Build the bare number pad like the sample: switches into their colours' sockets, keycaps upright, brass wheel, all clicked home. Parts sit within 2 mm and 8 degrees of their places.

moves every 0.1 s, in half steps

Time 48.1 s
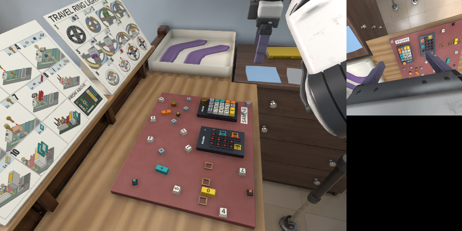C543 R553569384500600501473501404110e552543300

R500500500500500500460
R493510500500500500460
R483526501497502501460
R462544503497504501460
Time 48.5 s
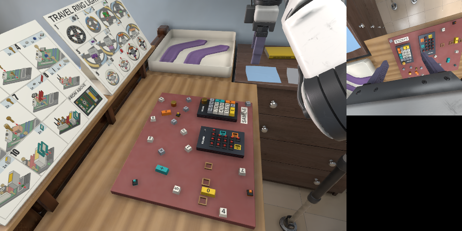C543 R552571384500600500472500404089e551545300

R439558505500506500460
R415570506500508500460
R396578508500508500460e471552504
R388584509500508500473e470554509
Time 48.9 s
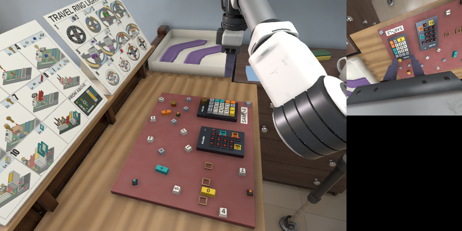C543 R533587385501600500467500406027e545554301

R386590508502508501500e471556512
R385592510502510501500
R384592509501508503500
R393588508501508503500
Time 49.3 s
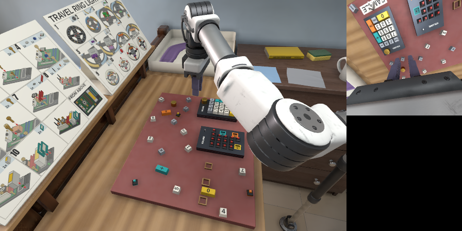C543 R509606387501600500462500408022e539566304

R406582507501508503500
R427572504501508503500
R450562503
R474544502
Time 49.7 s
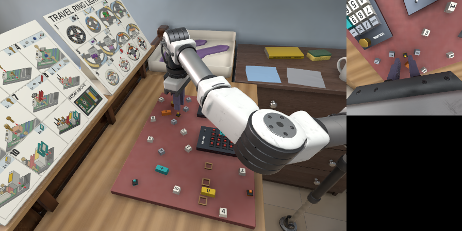C543 R496620388500600500458500409022e536574308

R490520501500500500500
hold
hold
R499500502
R499514502
